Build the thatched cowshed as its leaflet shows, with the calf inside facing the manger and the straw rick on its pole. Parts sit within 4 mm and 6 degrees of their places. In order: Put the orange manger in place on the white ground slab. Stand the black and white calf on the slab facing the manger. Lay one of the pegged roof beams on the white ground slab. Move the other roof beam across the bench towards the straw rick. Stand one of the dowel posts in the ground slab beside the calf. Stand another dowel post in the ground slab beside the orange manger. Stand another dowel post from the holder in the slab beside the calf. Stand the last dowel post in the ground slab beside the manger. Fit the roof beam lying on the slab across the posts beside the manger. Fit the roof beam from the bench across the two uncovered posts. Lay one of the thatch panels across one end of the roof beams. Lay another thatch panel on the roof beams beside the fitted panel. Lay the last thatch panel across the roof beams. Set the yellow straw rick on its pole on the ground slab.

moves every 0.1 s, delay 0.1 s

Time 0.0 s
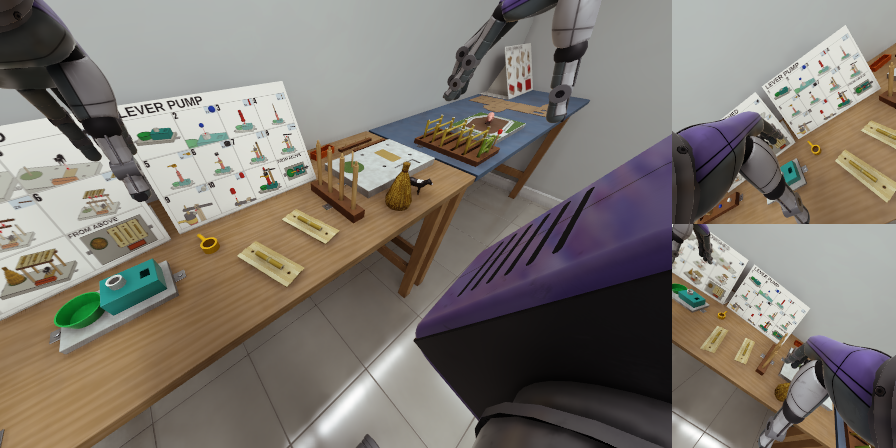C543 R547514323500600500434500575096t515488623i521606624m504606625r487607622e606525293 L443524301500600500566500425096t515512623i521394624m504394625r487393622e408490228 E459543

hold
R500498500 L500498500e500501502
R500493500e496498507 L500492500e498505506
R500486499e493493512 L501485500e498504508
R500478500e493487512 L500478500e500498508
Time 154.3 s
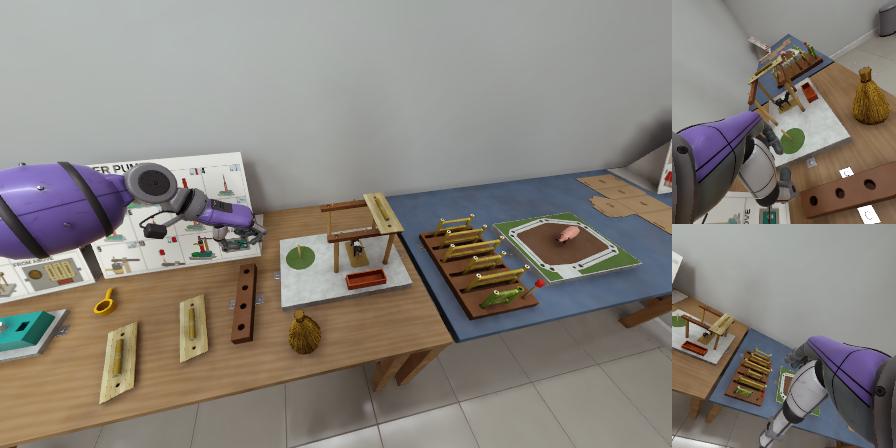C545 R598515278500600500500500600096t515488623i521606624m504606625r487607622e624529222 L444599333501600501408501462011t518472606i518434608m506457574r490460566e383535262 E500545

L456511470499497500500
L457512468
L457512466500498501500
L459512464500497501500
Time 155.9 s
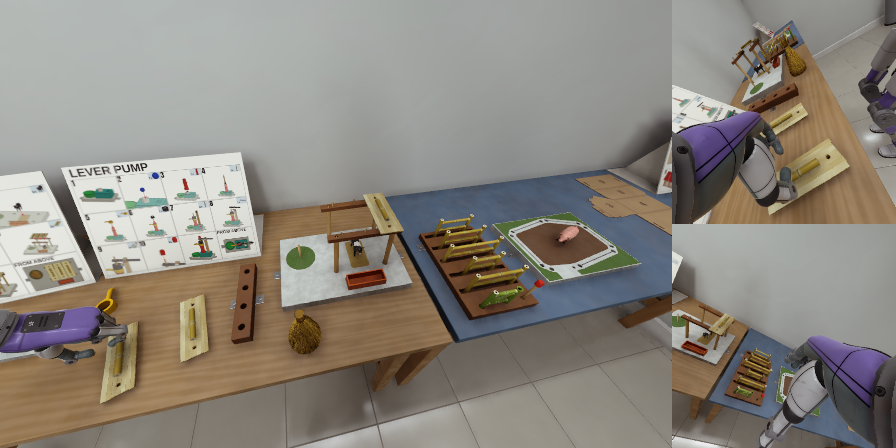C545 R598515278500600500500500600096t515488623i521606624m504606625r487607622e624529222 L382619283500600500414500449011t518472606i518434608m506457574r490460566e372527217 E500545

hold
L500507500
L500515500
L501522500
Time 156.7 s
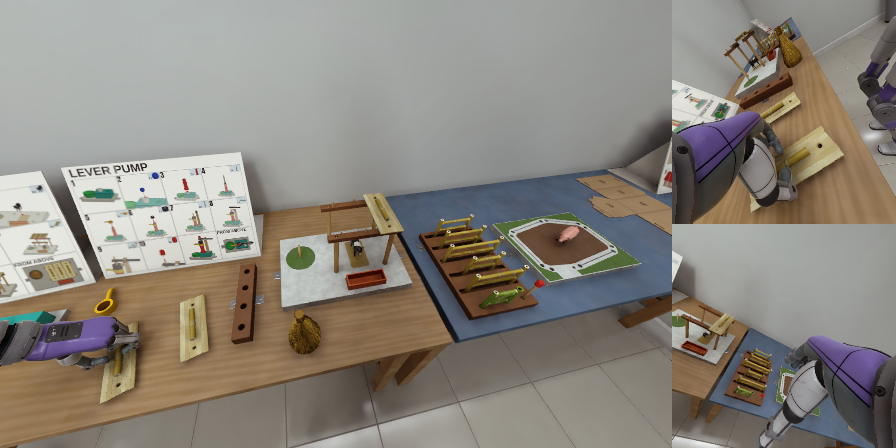C545 R598515278500600500500500600096t515488623i521606624m504606625r487607622e624529222 L382630283500600500414500449011t518472606i518434608m506457574r490460566e371530223 E500545

hold
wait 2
Lt500496500i500505500
hold
Lt500496500i500505500
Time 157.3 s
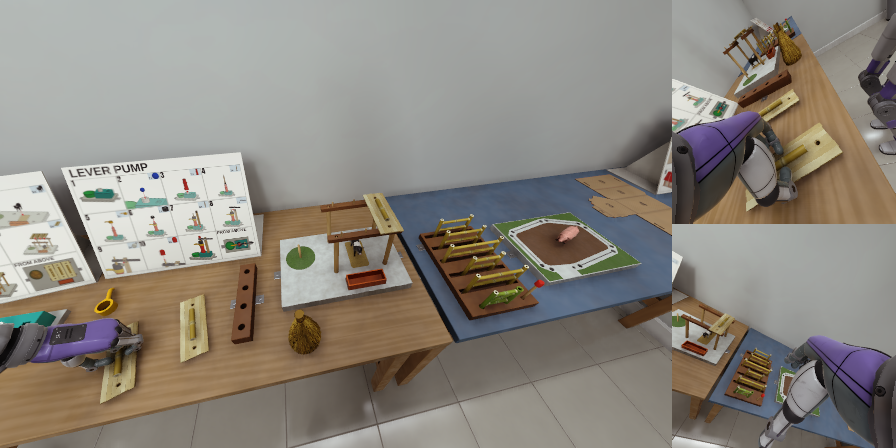C545 R598515278500600500500500600096t515488623i521606624m504606625r487607622e624529222 L382631283500600500414500449010t518471606i518435608m506457574r490460566e372531225 E500545

Li501505500
Lt500498500i501505500
Lt500498500i501505500
Lt500497500i500505500
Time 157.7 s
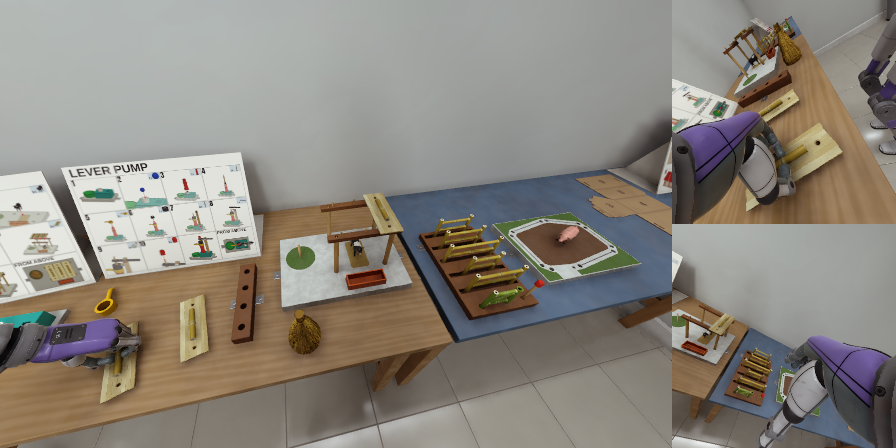C545 R598515278500600500500500600096t515488623i521606624m504606625r487607622e624529222 L382631283500600500414500449003t518467607i519442608m506457574r490460566e372531225 E500545

Lt500500499i500501499
Lt500498498i500503498m500500498r500499498
Li501503497m500500497r500500497
Lt501496498i501504498m500500497r500500497
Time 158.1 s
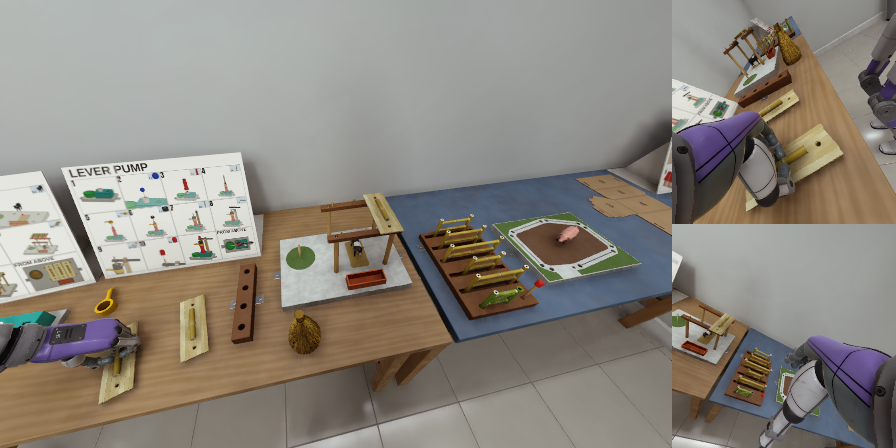C545 R598515278500600500500500600096t515488623i521606624m504606625r487607622e624529222 L382631283500600500414500449001t517466606i519444608m506457573r490459565e372530225 E500545

Lm500500497r500500497
Lm500500497r500500497
Lt500497499m500500497r500500497
Lm500500497r500500497
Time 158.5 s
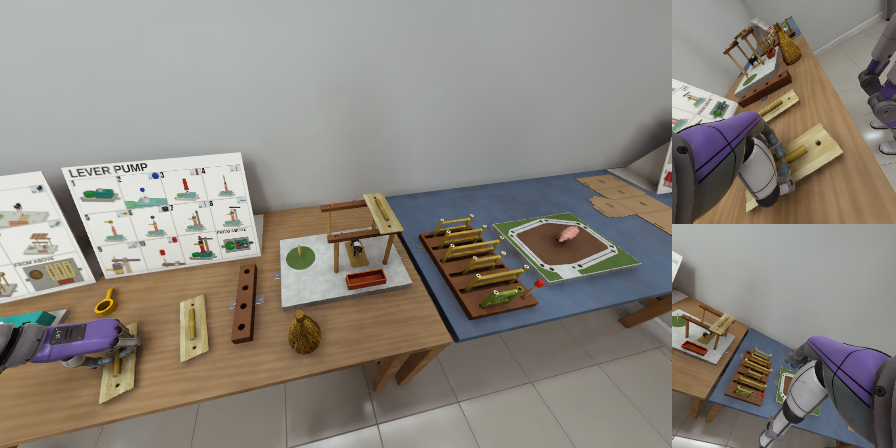C545 R598515278500600500500500600096t515488623i521606624m504606625r487607622e624529222 L382631283500600500414500449000t518466606i519444608m506457569r490460561e372531225 E500545

L501495500
L502485500500501500500m500499498r500499498
L509477505500502500500
L523474512500502500500
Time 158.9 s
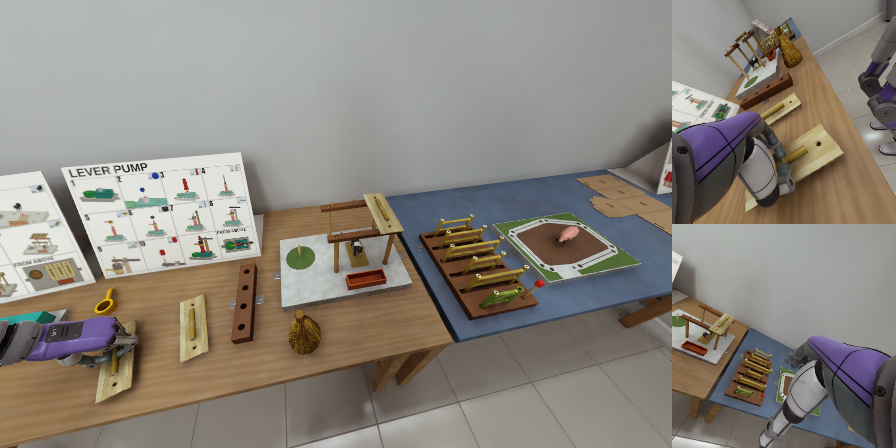C545 R598515278500600500500500600096t515488623i521606624m504606625r487607622e624529222 L383628283500600501414500449001t518466606i519444608m506456566r490459558e372530223 E500545

L536474520500503500500
L543477523500503500500
L546480525500503500500
L548481525500503499500
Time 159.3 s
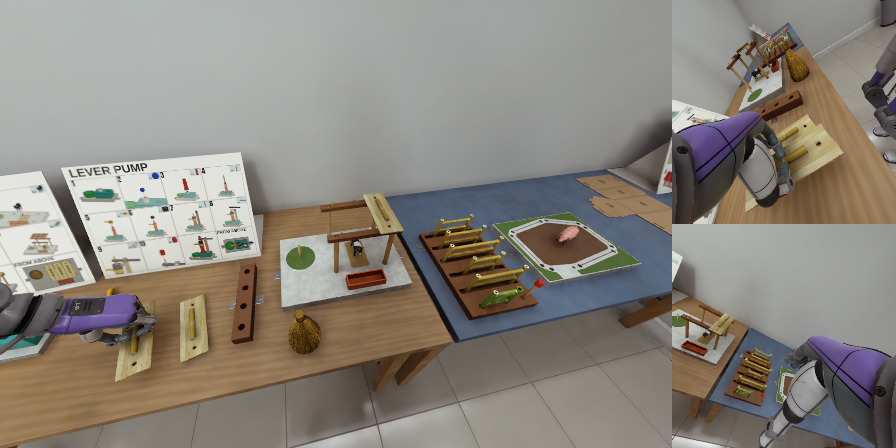C545 R598515278500600500500500600096t515488623i521606624m504606625r487607622e624529222 L397618291500600500412500453001t518466606i519444608m506456565r490459557e371528222 E500545

L547481525500503499500
L547481525500503500500
L548480525500503500500
L548480525500503500500
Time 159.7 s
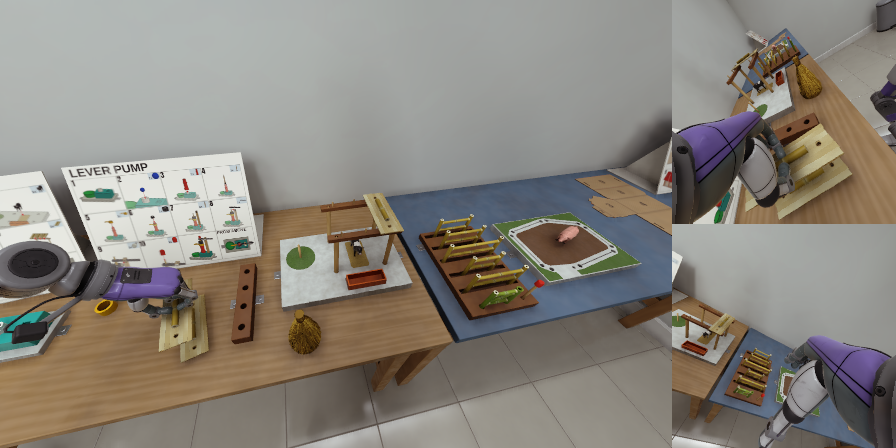C545 R598515278500600500500500600096t515488623i521606624m504606625r487607622e624529222 L417610301500600500410500457001t518466606i519444608m506456565r490459557e372530230 E500545

L546481524500503499500
L546481524500503499500e509504537
L547481525500503500500
L548480525500503500500
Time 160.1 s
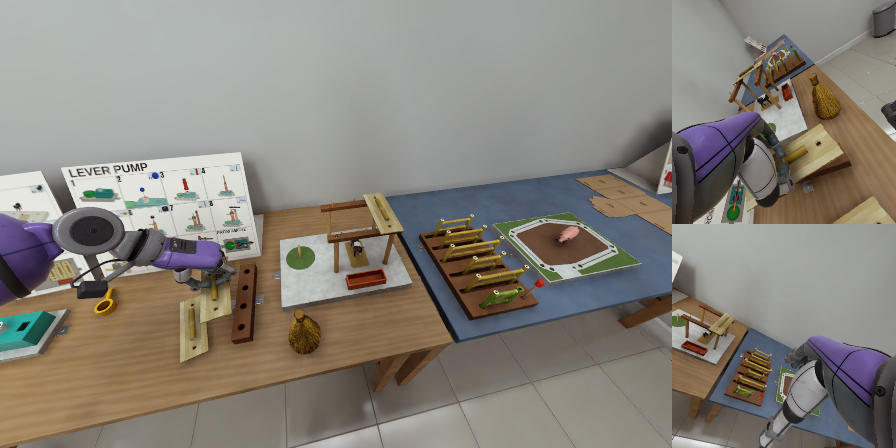C545 R598515278500600500500500600096t515488623i521606624m504606625r487607622e624529222 L434603310500600500408500460001t518466606i519444608m506456565r490459557e374533243 E500545

L548481525500503500500
L546481524501503500500
L546481525501503500500
L547481524500503500500e527496541
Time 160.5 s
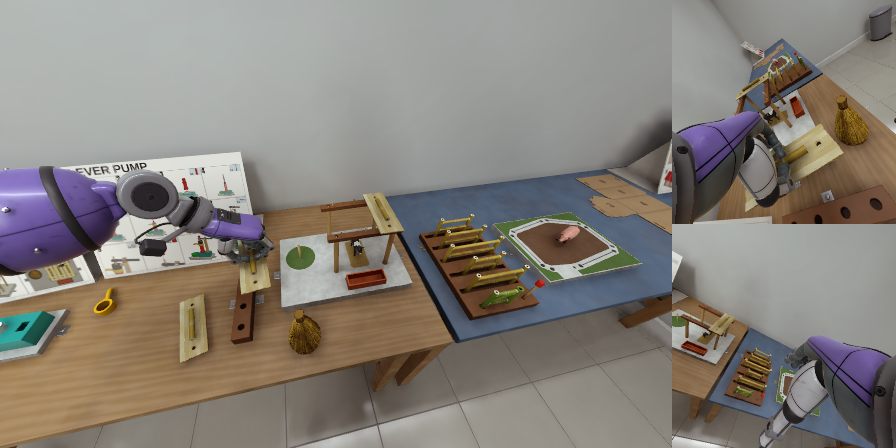C545 R598515278500600500500500600096t515488623i521606624m504606625r487607622e624528222 L455594322500600500406500465001t518466606i519444608m506456565r490459557e381533260 E500545

L547481525500503500500e531493541
L547481525500503500500e534492539
L546481524501503499500e536493536
L547480524501503499500
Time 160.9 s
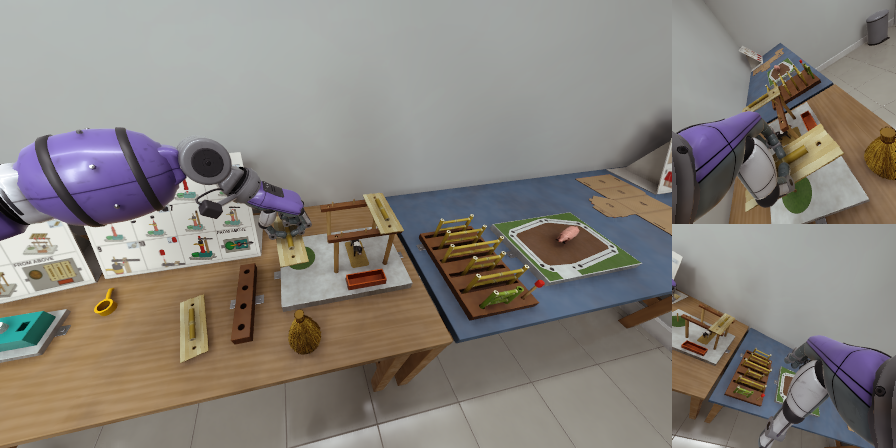C545 R598515278500600500500500600096t515488623i521606624m504606625r487607622e624529222 L472587331499600499405499469001t518466606i519444608m506456565r490459557e394531277 E500545

L547480524501503500500
L548481525500503500500
L548481525500503500500
L548483525501503500500e551492524
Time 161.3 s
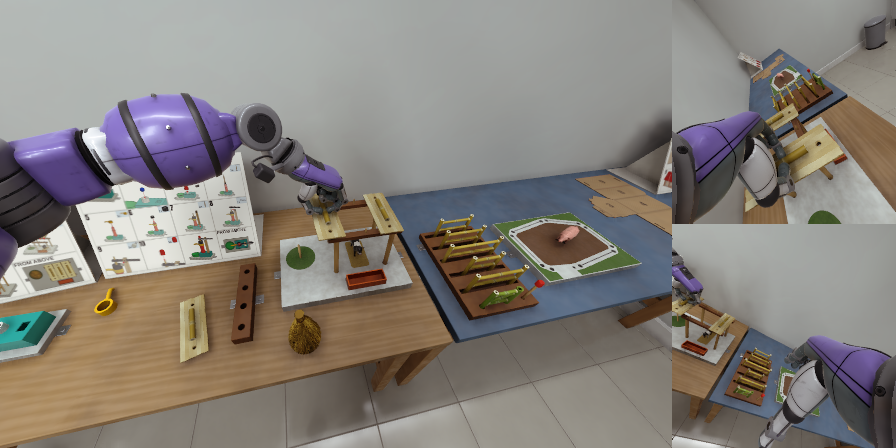C545 R598515278500600500500500600096t515488623i521606624m504606625r487607622e624529222 L494578342500600499404500473001t518466606i519444608m506456565r490459557e411529290 E500545

L543493523501504500500e548496518
L536509519501504500500e544506514
L525522513501503499500e532514509
L512524507501502499500
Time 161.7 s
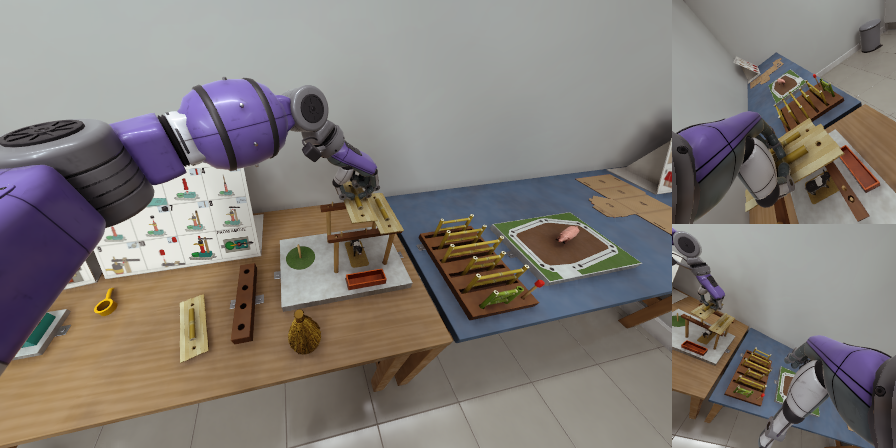C545 R598515278500600500500500600096t515488623i521606624m504606625r487607622e624529222 L510578351499600499402499479001t518466606i519444608m506456565r490459557e431528299 E500545

L503518502
L500509500
hold
hold
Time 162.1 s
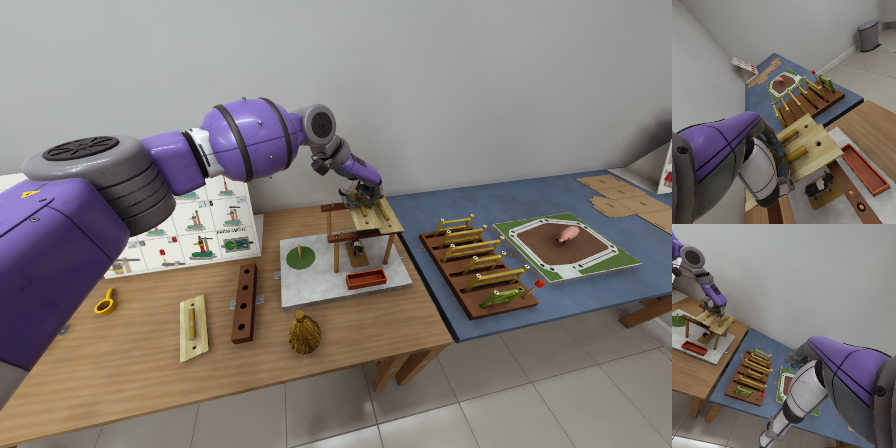C545 R598515278500600500500500600096t515488623i521606624m504606625r487607622e624529222 L512584352500600500402500480001t518466606i519444608m506456565r490459557e435532299 E500545

L499502501500499499500
L499505501500499498500
L499507501499499498500
L499508500499499498500
L500509500
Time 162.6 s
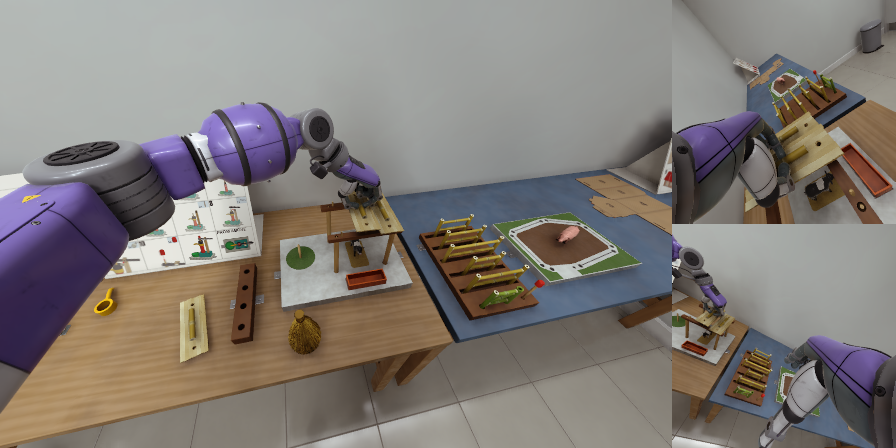C545 R598515278500600500500500600096t515488623i521606624m504606625r487607622e624529222 L512585352502600500402502479001t518466606i519444608m506456565r490459557e434534299 E500545

L500509500
L500508500
L500507500
L500505500
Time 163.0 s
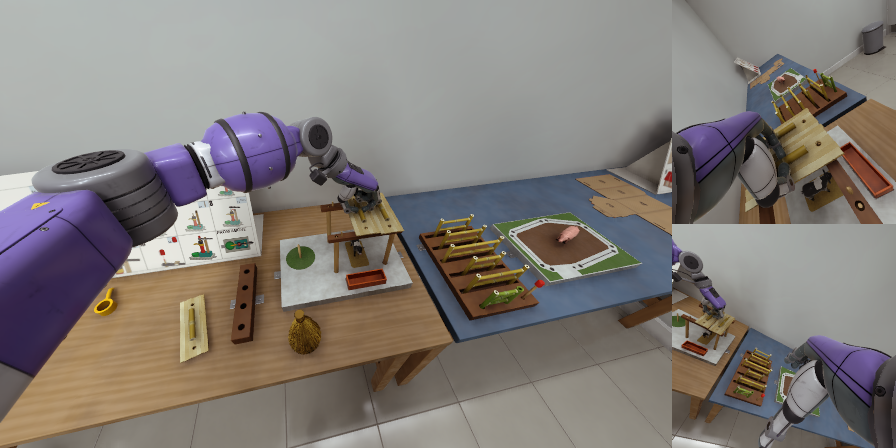C545 R598515278500600500500500600096t515488623i521606624m504606625r487607622e624529222 L512589352503600499402503478001t518466606i519444608m506456565r490459557e434536299 E500545

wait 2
Lt500499500i500502499
Lt500500501i500500501
Lt500501500i500499500
Lt500502500i500498500
Lt500503500i500498499
Lt500504501i500497500
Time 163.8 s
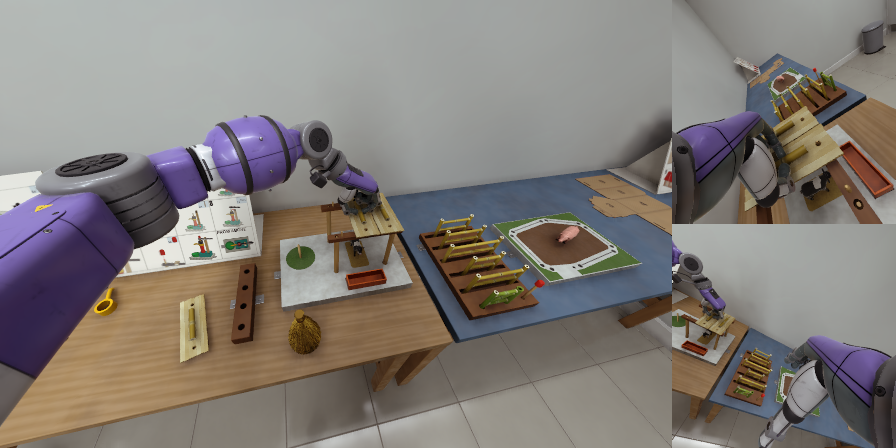C545 R598515278500600500500500600096t515488623i521606624m504606625r487607622e624529222 L512590352503600499402503478003t518467606i519443608m506456565r490459557e434537299 E500545

Lt500506501i499492500m500501503r500501503
Lt500506501i499493500m500500506r500501506
Lt499505500m500500506
Lm500500505r500500505
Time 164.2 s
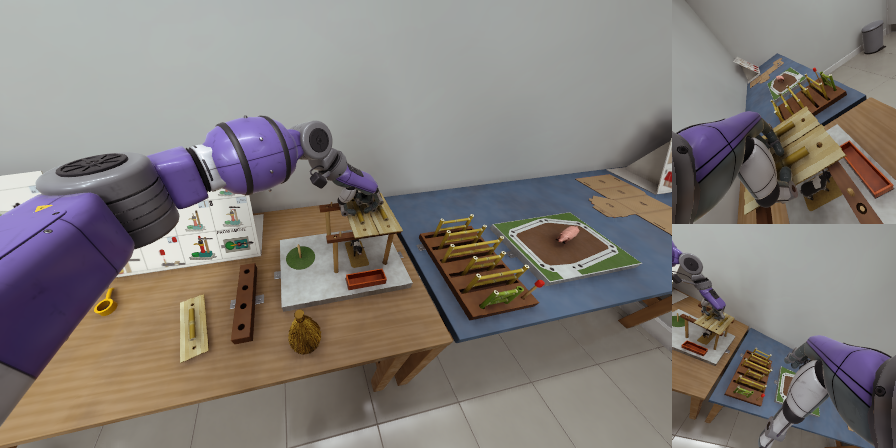C545 R598515278500600500500500600096t515488623i521606624m504606625r487607622e624529222 L512590352503600499402503478012t518473607i518435608m506457568r490460560e434537299 E500545

L499495500
L499486500m500500502r500500502
L492480496500499500500t500498500
L479483489500498500500t501497500e472486494
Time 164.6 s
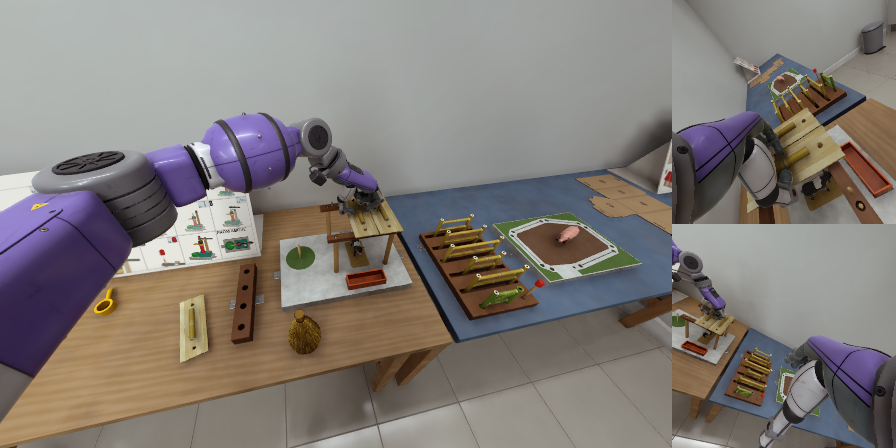C545 R598515278500600500500500600096t515488623i521606624m504606625r487607622e624529222 L512588352503600499402503478015t517475607i518434608m506457573r490460565e434536299 E500545

L465493483500497501500
L456503478500497501500t500498500
L454511476500497500500
L452513475500497500500
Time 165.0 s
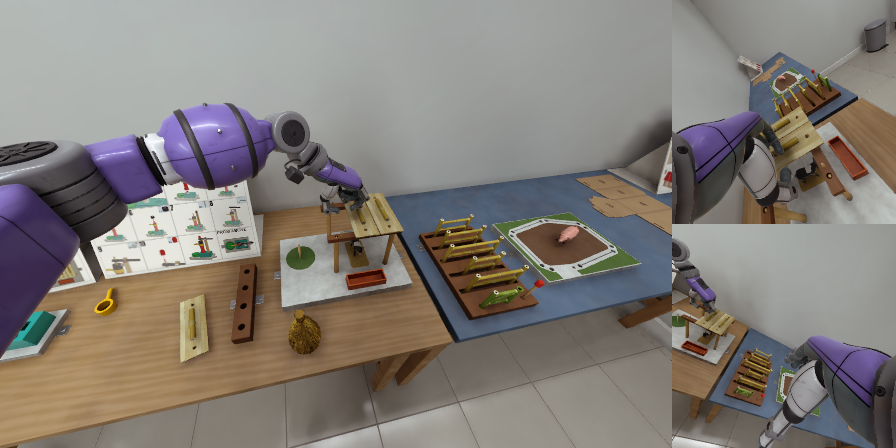C545 R598515278500600500500500600096t515488623i521606624m504606625r487607622e624529222 L502584347502600500403502475013t518473607i518434608m506456574r490460566e419532295 E500545

L453513475499497500500e456502473
L453513475499497501500e459500471
L452513475e461501468
L453513476499498500500e464503465
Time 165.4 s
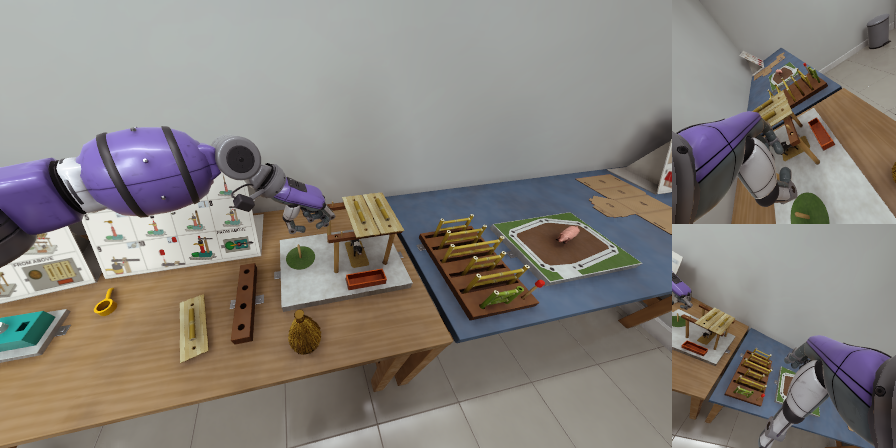C545 R598515278500600500500500600096t515488623i521606624m504606625r487607622e624529222 L480589336502600500405502470012t517472607i518434608m506456574r490460566e400533283 E500545

L452513476499497500500e466503462
L452512476499497501500e469500461
L453513475499497501500e473498462
L454513475500497501500
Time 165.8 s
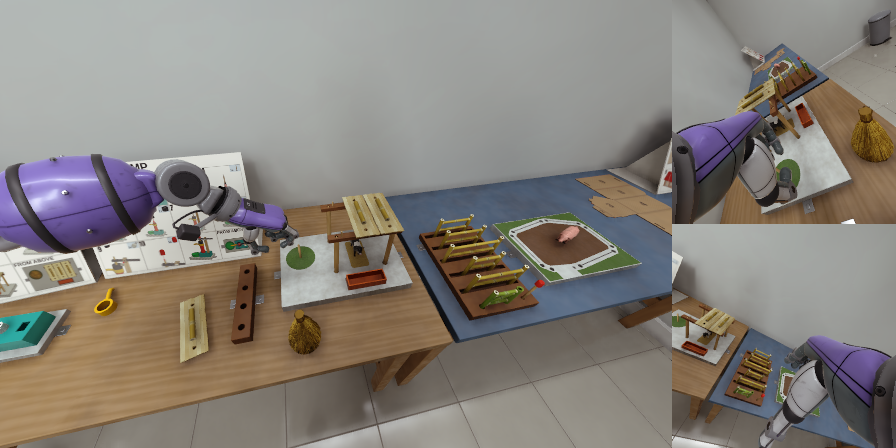C545 R598515278500600500500500600096t515488623i521606624m504606625r487607622e624529222 L461595326502600500406502467012t517472607i518434608m506456574r490460566e386534268 E500545

L453513475500497501500
L453512476
L452513476499497500500
L454513476499497500500
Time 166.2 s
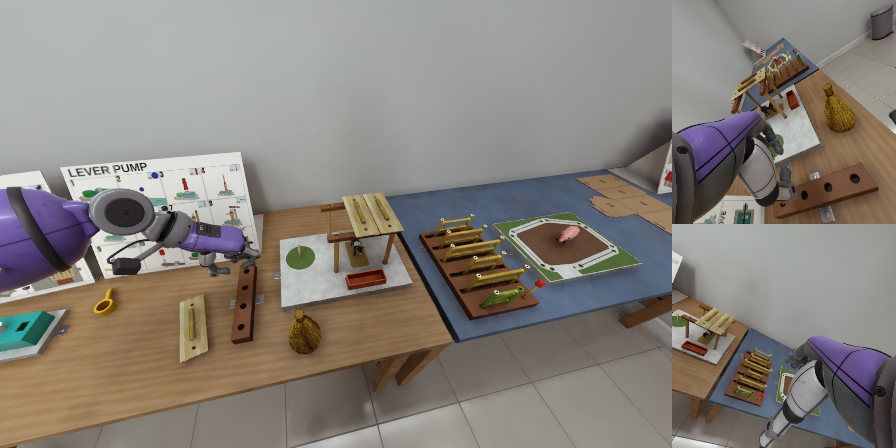C545 R598515278500600500500500600096t515488623i521606624m504606625r487607622e624529222 L441600315501600501407501463012t517472607i518434608m506456574r490460566e377533250 E500545

L454514476500497501500
L453515476500497501500
L459521479499497501500
L469530484499497501500
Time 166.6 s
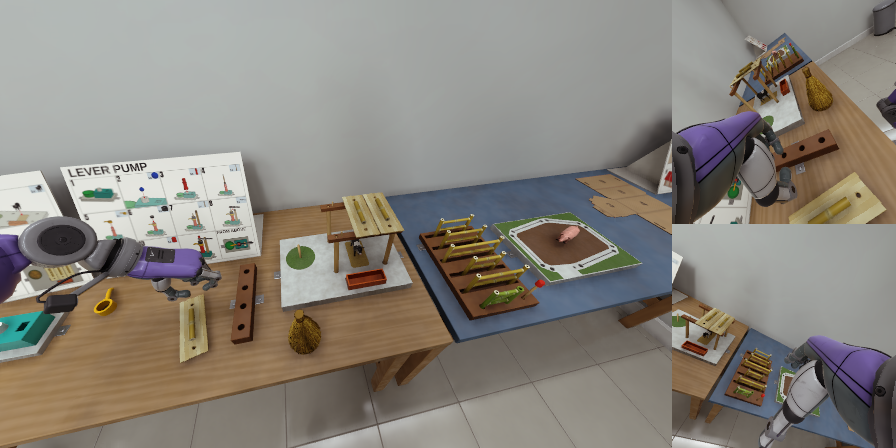C545 R598515278500600500500500600096t515488623i521606624m504606625r487607622e624529222 L422605305500600501409501459012t517472607i518434608m506456574r490460566e372531235 E500545

L481532490
L491527495500498500500
L497518498
hold
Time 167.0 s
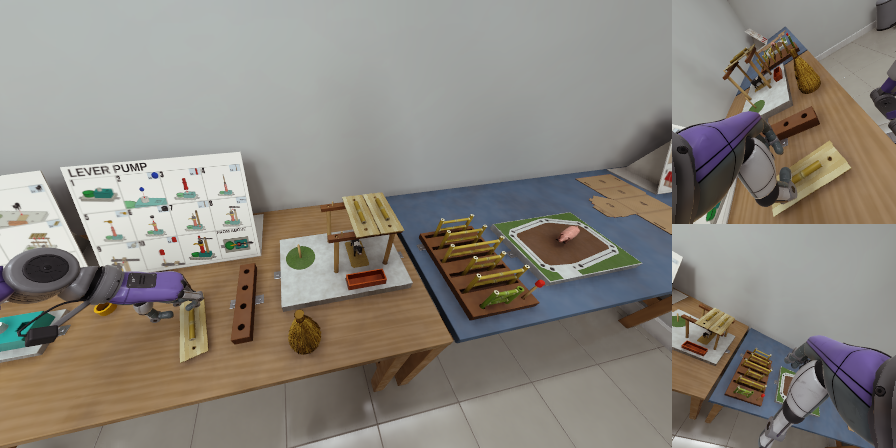C545 R598515278500600500500500600096t515488623i521606624m504606625r487607622e624529222 L413616300500600500410500456012t517472607i518434608m506456574r490460566e372532232 E500545

L500502501
hold
hold
L500507500
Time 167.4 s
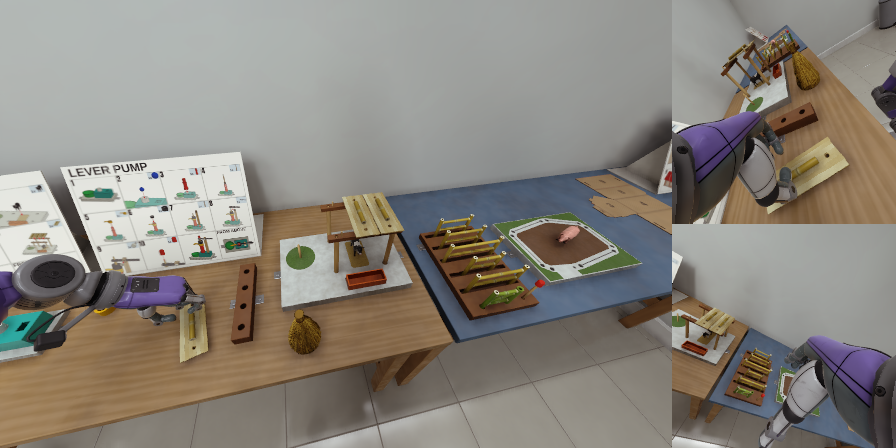C545 R598515278500600500500500600096t515488623i521606624m504606625r487607622e624528222 L413619300500600500411500455012t517472607i518434608m506456574r490460566e372532233 E500545

L501514500
L501522500
L500524500
L500522500
